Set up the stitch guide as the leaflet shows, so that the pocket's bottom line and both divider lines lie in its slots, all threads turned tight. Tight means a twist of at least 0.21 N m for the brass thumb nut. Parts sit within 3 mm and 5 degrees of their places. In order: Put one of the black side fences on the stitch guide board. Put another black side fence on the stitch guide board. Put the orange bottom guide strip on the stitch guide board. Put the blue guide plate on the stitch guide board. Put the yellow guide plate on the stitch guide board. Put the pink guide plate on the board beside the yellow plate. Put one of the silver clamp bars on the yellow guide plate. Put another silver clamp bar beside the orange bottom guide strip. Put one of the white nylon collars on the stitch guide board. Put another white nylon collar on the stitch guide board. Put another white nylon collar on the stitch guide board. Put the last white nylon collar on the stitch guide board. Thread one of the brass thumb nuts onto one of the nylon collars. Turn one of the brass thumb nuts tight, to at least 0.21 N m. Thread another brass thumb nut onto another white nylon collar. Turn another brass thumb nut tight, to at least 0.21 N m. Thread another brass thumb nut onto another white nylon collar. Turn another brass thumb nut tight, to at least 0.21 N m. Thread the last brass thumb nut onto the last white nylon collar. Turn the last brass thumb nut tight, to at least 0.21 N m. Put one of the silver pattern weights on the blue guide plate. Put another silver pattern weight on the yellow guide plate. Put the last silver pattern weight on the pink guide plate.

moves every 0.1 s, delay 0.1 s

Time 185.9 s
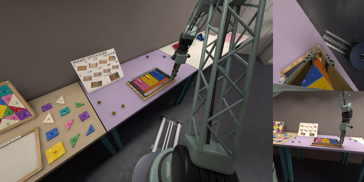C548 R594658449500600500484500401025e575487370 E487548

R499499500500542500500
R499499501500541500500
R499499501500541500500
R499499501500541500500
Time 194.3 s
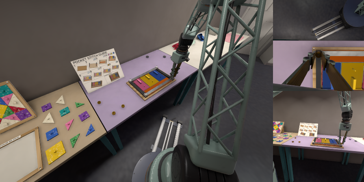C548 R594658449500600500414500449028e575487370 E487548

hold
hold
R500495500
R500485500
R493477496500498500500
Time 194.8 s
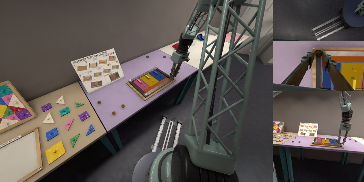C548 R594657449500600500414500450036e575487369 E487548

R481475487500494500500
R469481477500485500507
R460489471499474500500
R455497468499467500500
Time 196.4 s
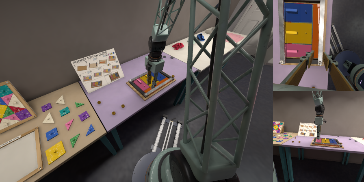C548 R530647403501600501559500419043e537462341 E487548

R454500468498463501500
R454500467498463502500
R455500467498464502500
R454501467498464502500
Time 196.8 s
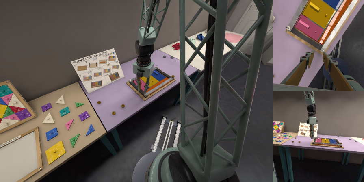C548 R511647390502600501592499460043e526459333 E487548

R454500468498464502500
R454500468498463502500
R453500468498463502500
R454501467498463502500
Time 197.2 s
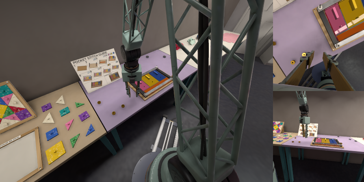C548 R492647376501600501599498512043e515458326 E487548

R454502467498464502500
R454505467498464502500
R454508467498463502500
R458512470498463502500
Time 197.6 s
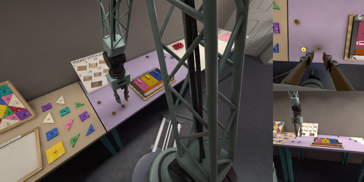C548 R473648362502600501580498561043e503458319 E487548

R463517475498464502500
R472519482498468502500
R484519490498475502500
R494513496499484502500
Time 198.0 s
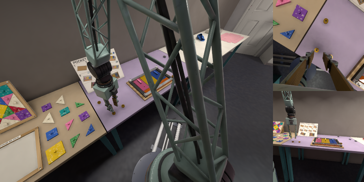C548 R458654351502600501540499592043e490461316 E487548

R498507499499493502500
hold
R500500501
hold
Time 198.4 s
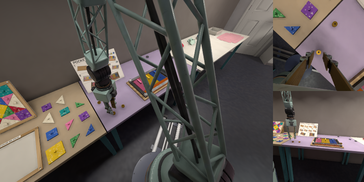C548 R456657350501600500526500597043e487463318 E487548

hold
R499509500
R500518500
R500523500
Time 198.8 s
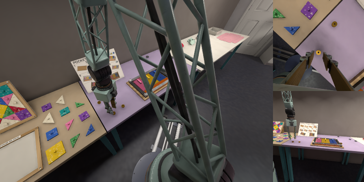C548 R456659350500600500526500597043e486464320 E487548

R501521500
R500518500
R500514500
hold
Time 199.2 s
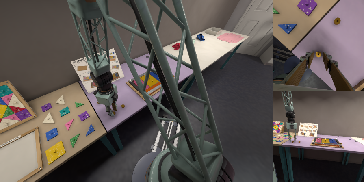C548 R456668350500600499526501597043e481470326 E487548

R500502500
hold
R500500500500500500476
hold
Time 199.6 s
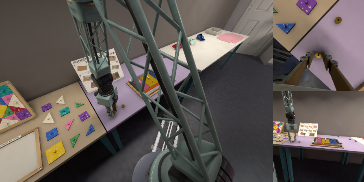C548 R456669350500600500526500597043e480471327 E487548

hold
hold
hold
hold
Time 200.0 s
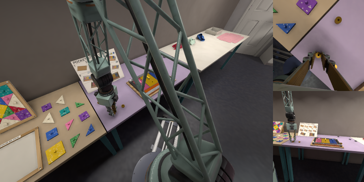C548 R456669350500600500526500597027e480471327 E487548

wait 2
R500490500500499500500
R502479501500497500500
R510466506500489500500
R520461513500480500500
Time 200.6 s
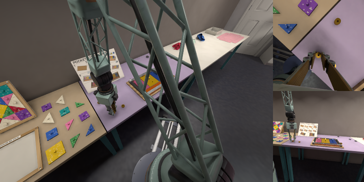C548 R457665350500600500524500597027e483468324 E487548

R531465519500474500500
R537476524500470500500
R541487527500469499500
R543492528501469498500
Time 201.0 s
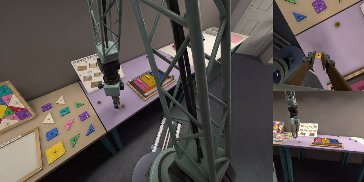C548 R468651358498600500489500599027e499459320 E487548

R544496529501469498500
R544498528501469497500
R544500529502469498500
R544500529502469498500
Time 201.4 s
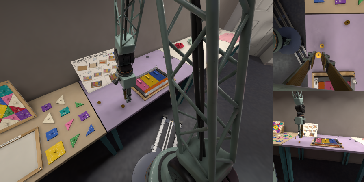C548 R486649369498600498446500584027e512458325 E487548

R545500529502468498500
R544501528501468498500
R544502528501469498500
R541503527502469498500
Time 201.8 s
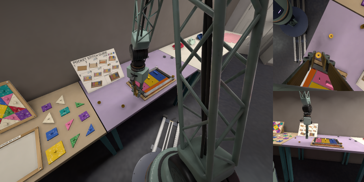C548 R504649381498600499414499551027e523459332 E487548

R537504524502468498500
R528507517502473497500
R518508512501479497500
R508506506501488498500
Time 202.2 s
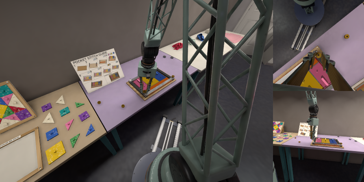C548 R519650391498600499401498510027e531461338 E487548

hold
R500501500
hold
hold
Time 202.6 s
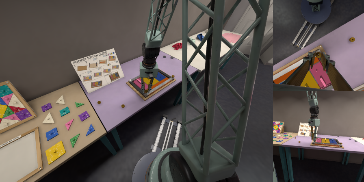C548 R521651392500600500400500500027e532462340 E487548

R500501500
R500502500
R500504500
R500505500
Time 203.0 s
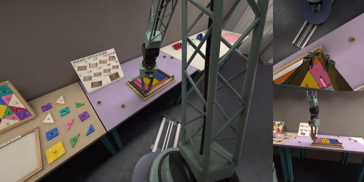C548 R521652392500600500400500500027e532462340 E487548

R500507500
R500508500
R500507501
R500505501500502500500
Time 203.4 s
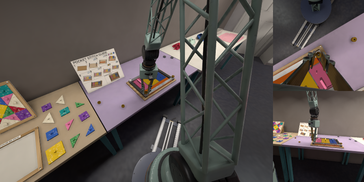C548 R521655392500600500400500500027e531464342 E487548

R500503500500515500500
R500502500500532500500
R500501500500541500500
R500501500500543500500
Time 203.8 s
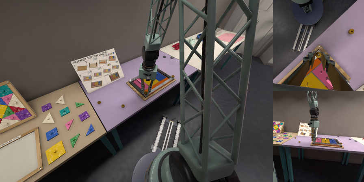C548 R521656392500600500404500530027e531465344 E487548

R500501500500543500500
R500501500500543500500
R500501500500543500500
R500501500500543500500
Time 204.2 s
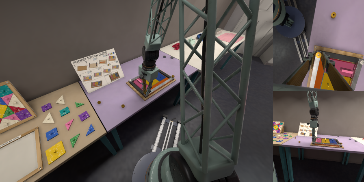C548 R521656392500600500440500580027e531464344 E487548

R500501500500543500500
R500501500500543500500
R500501501500543500500
R500501501500543500500
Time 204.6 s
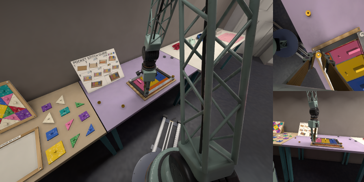C548 R521656392500600500499500600027e531464343 E487548

R500501501500542500500
R500501501500542500500
R500501501500543500500
R500501501500543500500
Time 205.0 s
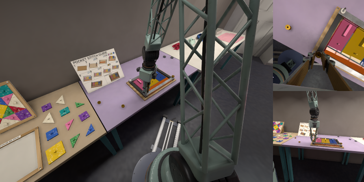C548 R521656392500600500557500582027e531464344 E487548

R500501501500543500500
R500501501500542500500
R500501501500542500500
R500501501501542500500
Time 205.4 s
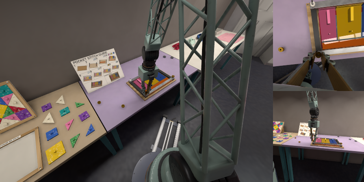C548 R521656392500600499594500533027e531465344 E487548

R500501501501541500500
R500501501500541500500
R500501501500541500500
R500501501500541500500
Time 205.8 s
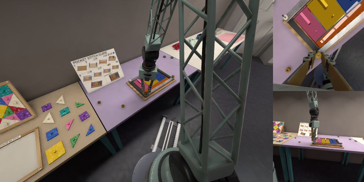C548 R521656392500600500596500473027e531464344 E487548

R500501501500541500500
R500501501500541500500
R500501501501541500500
R500501501501541500500
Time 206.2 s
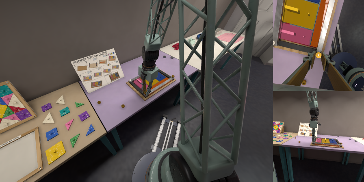C548 R521656392500600500564500423027e531465344 E487548

R500500501500541500500
R500500501500542501500
R500500501500541500500
R500500501500541500500
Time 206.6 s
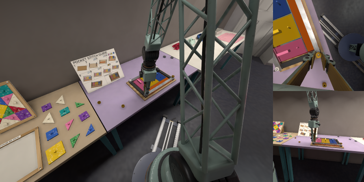C548 R521656392499600500509500400027e531465344 E487548

R500500501500541499500
R500500501501541501500
R500500500501541500500
R500500501500541500500
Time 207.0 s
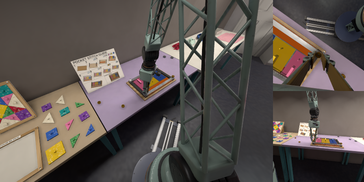C548 R521656392500600500451500413027e531465344 E487548

R500500501500541500500
R500500501500541500500
R500500500501531500500
R500500501500515500500
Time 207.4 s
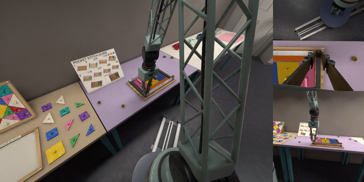C548 R521656392500600500411500454027e531465344 E487548

hold
hold
R500500500500499500510
R500500500500500500507
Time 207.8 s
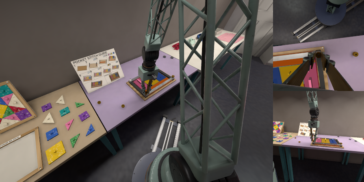C548 R521656392500600500408500461027e531465344 E487548

hold
hold
R500500500500498500500
R500501500500491500500
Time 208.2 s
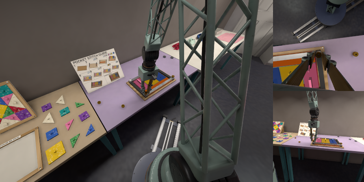C548 R521656392500600500408500461034e531465344 E487548

R500501500500482500500
R500501500500471500500
R500500500500463500500
R500500500500459500500
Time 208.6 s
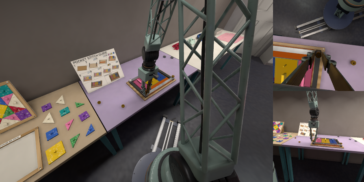C548 R521657392500600500425500434034e531465344 E487548

R500500500500458500500
R500500500500458500500
R500500500500458500500
R500500500500458500500
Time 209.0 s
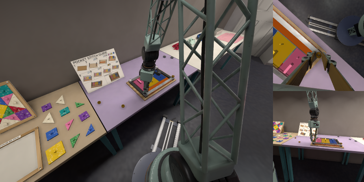C548 R521657392500600500477500403034e531465344 E487548

R500500500500458500500
R500500500500459500500
R500500500500459501500
R500500500500459501500
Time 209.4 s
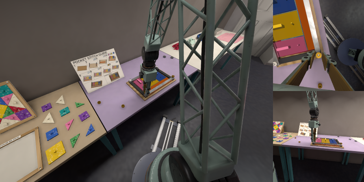C548 R521657392500600500537500407034e531465344 E487548

R500500500500458500500
R500500500500458500500
R500500500500458500500
R500500500500459500500
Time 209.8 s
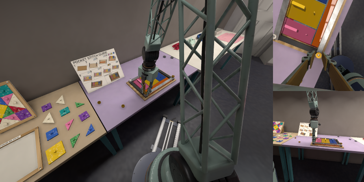C548 R521657392500600500584500445034e531465344 E487548

R500500500500459500500
R500500500500459500500
R500500500500458500500
R500500500500458500500
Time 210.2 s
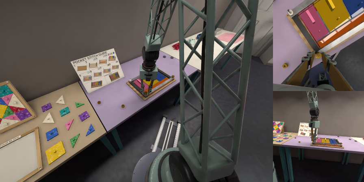C548 R521657392500600500600500502034e531465344 E487548

R500500500500458500500
R500500500500459500500
R500500500501459500500
R500500500500458500500
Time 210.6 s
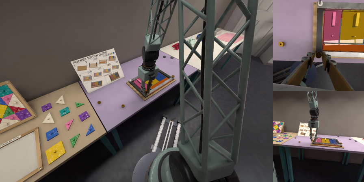C548 R521657392500600500581500559034e531465344 E487548

R500500500500458500500
R500500500500459500500
R501500500500459500500
R500500500500458500500
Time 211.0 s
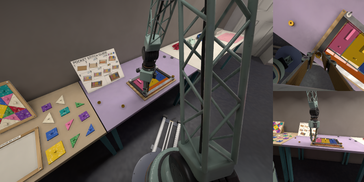C548 R521657392500600500532500595034e531465344 E487548

R500500500500458500500
R500500500500459500500
R500500500500459500500
R500500500500458500500
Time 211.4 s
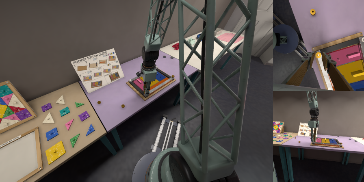C548 R521657392500600500472500596034e531465344 E487548

R500500500500458500485
R500500500500469500500
R500500500500486500500
hold
